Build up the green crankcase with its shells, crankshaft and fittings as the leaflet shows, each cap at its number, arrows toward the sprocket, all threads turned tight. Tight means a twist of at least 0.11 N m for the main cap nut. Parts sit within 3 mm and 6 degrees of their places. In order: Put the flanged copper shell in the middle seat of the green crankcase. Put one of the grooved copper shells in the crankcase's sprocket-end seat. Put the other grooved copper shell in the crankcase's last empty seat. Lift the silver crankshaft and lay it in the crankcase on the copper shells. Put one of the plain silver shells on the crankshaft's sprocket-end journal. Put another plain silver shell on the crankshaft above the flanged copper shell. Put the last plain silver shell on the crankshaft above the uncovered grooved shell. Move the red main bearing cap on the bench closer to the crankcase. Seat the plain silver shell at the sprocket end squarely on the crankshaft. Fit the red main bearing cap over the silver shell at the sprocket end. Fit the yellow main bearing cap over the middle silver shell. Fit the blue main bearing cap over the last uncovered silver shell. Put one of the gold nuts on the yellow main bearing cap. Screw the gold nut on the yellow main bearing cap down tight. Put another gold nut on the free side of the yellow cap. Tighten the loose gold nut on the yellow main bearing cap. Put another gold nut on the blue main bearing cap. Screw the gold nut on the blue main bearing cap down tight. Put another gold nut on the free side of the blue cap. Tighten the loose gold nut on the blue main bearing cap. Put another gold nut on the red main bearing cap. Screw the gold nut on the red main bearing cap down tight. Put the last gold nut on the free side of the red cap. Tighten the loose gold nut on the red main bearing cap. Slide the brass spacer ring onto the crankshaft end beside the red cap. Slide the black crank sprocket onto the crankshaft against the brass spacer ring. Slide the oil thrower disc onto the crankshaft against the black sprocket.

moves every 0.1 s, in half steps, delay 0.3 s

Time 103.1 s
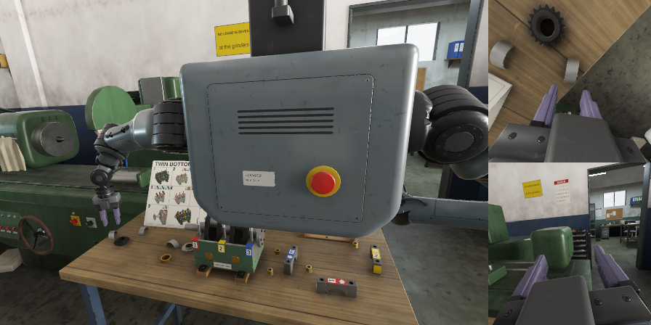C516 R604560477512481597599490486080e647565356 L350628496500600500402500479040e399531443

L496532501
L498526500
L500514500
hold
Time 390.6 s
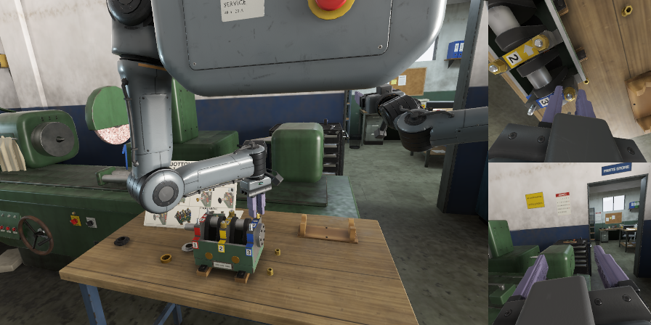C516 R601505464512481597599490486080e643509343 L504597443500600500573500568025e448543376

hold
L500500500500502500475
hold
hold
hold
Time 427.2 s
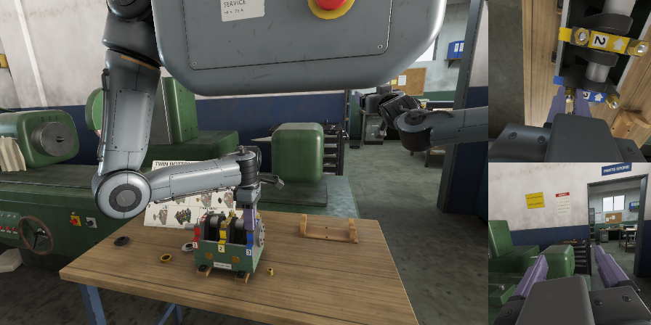C516 R601505464512481597599490486080e643509343 L498598424500600500529500596016e434540366

L500500498498610500500
L500500498498614500500
L500500498498614500500
L500500498498614500500
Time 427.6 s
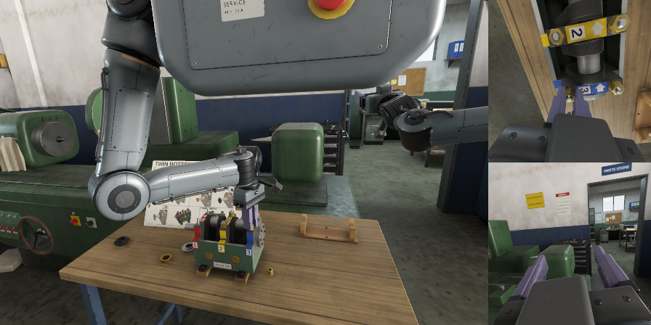C516 R601505464512481597599490486080e643509343 L498598424500600500569500572016e435540363

L500500498498614500500
L500500498498614500500
L500500498498612500500
L500500498498612502500
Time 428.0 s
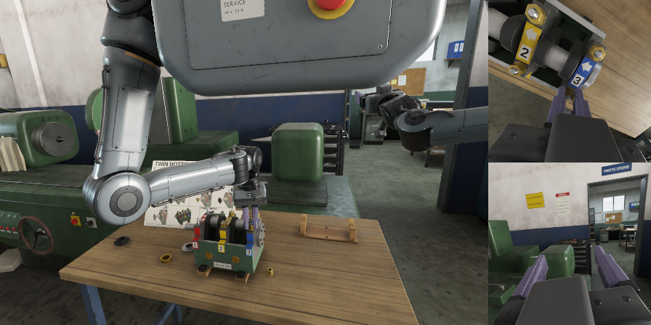C516 R601505464512481597599490486080e643509343 L498598424500600501600500493016e436539358

L500500498498612502500
L498500498498612500500
L498500498498614500500
L498500498498614502500
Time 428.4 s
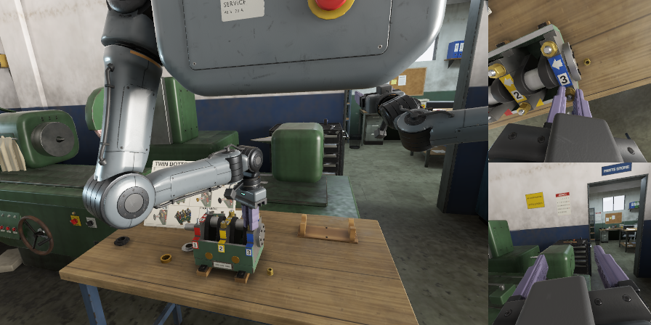C516 R601505464512481597599490486080e643509343 L498598424500600500558500419016e439539354

L498500498498612502500
L498500498498612500500
L498500500498612500500
L500500500498612502500
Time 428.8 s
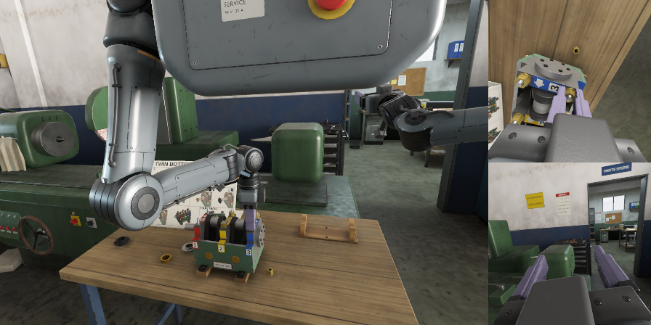C516 R601505464512481597598490486080e643509343 L498598424500600500465500406016e445539352

L500500500498614500500
L500500500498614500500
L500500500500612500500
L500500500500612500500
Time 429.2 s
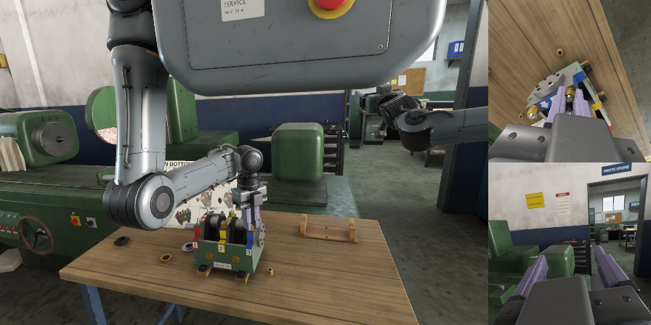C516 R601505464512481597599490486080e643509343 L498598424500600500406500467016e452540351

L500500500498612500500
L500500500498606500500e518502502
L500500500500566500500
hold
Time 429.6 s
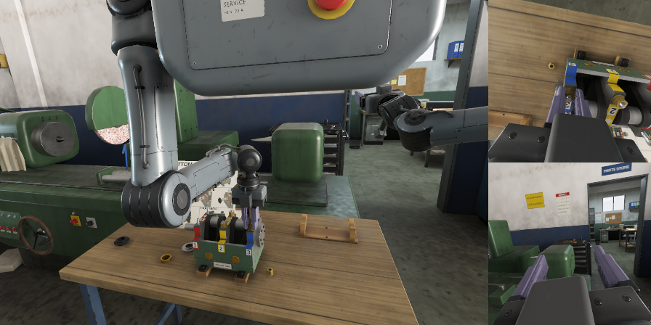C516 R601505464512481597599490486080e643509343 L498598424500600500409500541016e457540352

hold
L500500500500500500500
hold
L500500500500500500510
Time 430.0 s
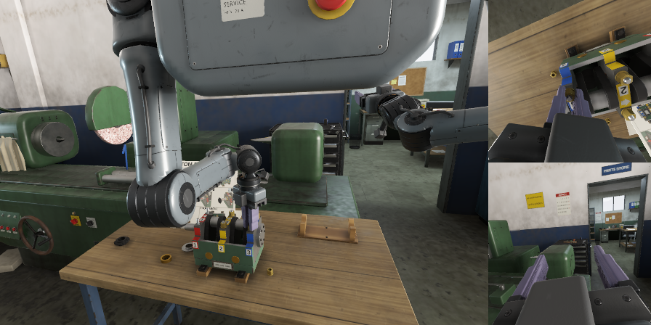C516 R601505464512481597599490486080e643509343 L498598424500600500432500573016e459541352

L500500500500500500509
hold
L500498500
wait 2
L500500500500492500500
L500498500500452500500
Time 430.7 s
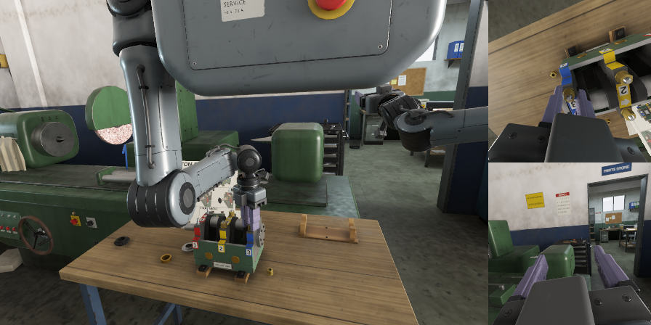C516 R601505464512481597599490486080e643509343 L498598424500600500432500573026e459540352

L500496500500408500500
L500496500500390500500
L500498500502388500500
L500500500502386500500
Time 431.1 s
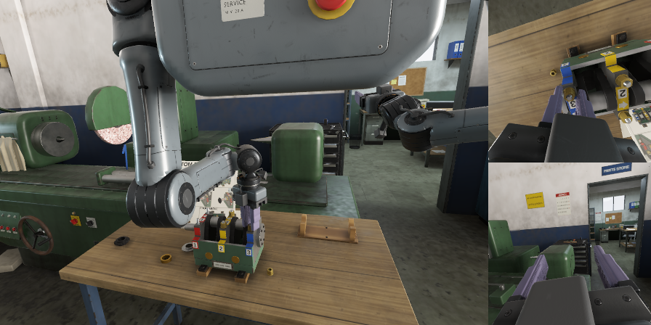C516 R601505464512481597599490486080e643509343 L498598424500600500416500554025e457540351

L500500500500386500500
L500500500500388500500
L502500500502388500500
L500500500502388502500
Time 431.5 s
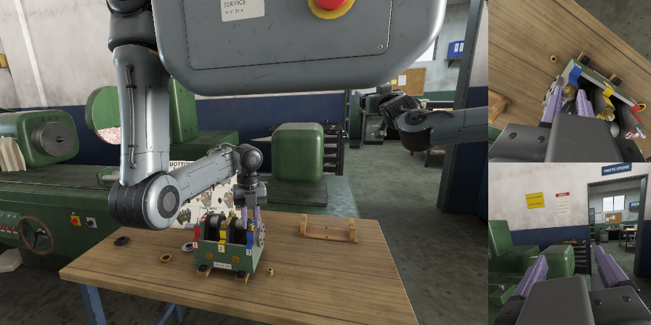C516 R601505464512481597599490486080e643509343 L498597424500600500405500469025e450540351

L500500500500386500500
L500500500500386500500
L500500498502388500500
L500500500502388500500
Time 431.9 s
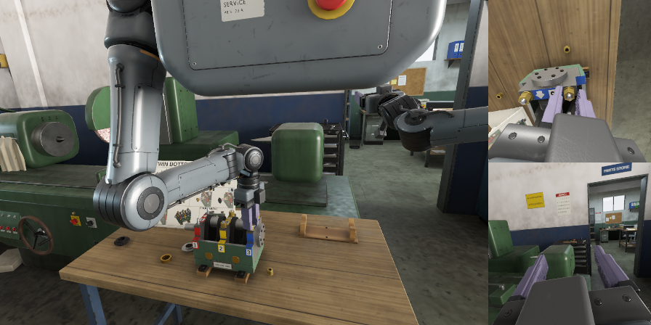C516 R601505464512481597599490486080e643509343 L498597424500600500452500412025e445539352

L498500500500386500500
L500500500500388500500
L500500500502388500500
L500500502502386500500
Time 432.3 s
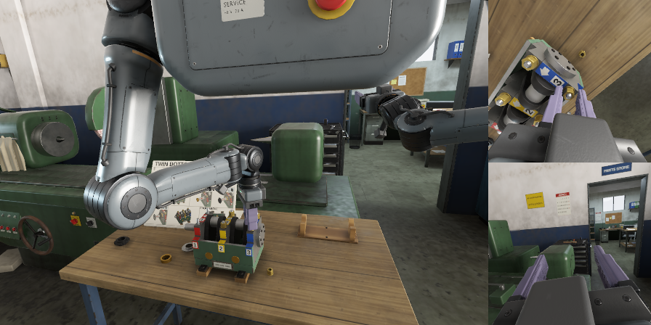C516 R601505464512481597599490486080e643509343 L498597424500600500537500407025e440539353

L500500500500386500500
L500500500500388500500
L500500500500388500500
L500500500500388500500
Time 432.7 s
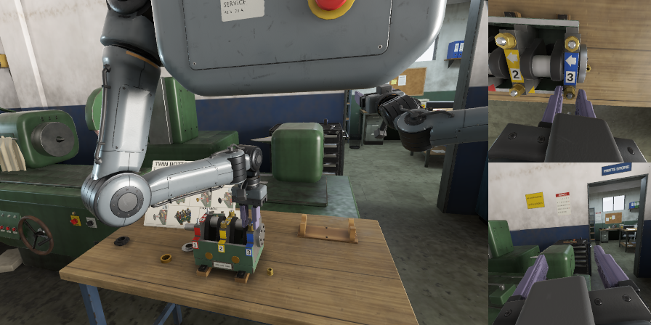C516 R601505464512481597599490486080e643509343 L498597424500600501595500468025e437539357

L500500500500386500500
L500502500500386500500
L500504500500396500500
L500504500500436502500
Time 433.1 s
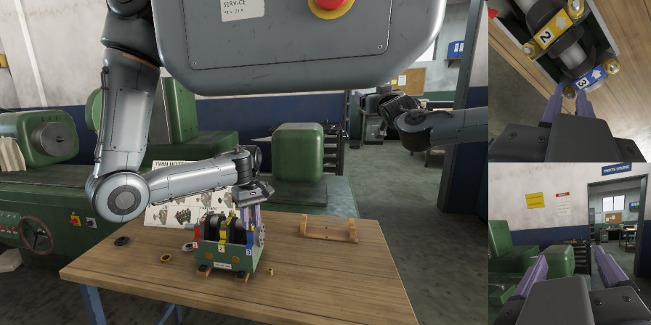C516 R601505464512481597598490486080e643509343 L498597424500600500579500561025e435540363

L500502500500478502500
hold
hold
L500500500500502500475
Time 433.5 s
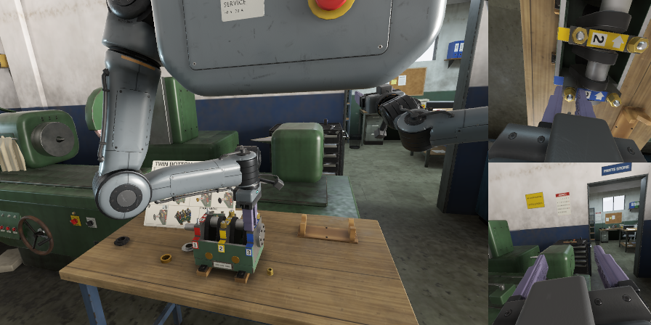C516 R601505464512481597598490486080e643509343 L498598424500600500530500595025e434540366

hold
hold
hold
hold
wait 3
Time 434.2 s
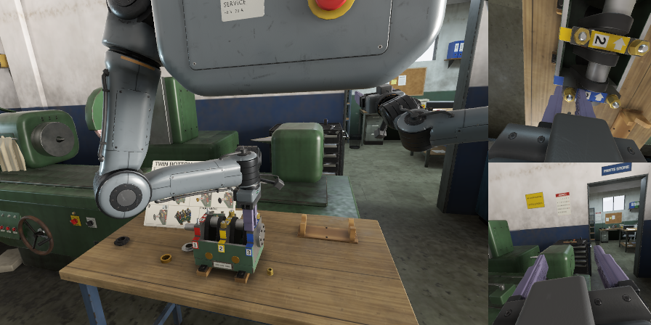C516 R601505464512481597599490486080e643509343 L498598424500600500529500596025e434540367

L500500498500508500500
L500500498500548500500
L500500498500592500500
L500500498498610500500
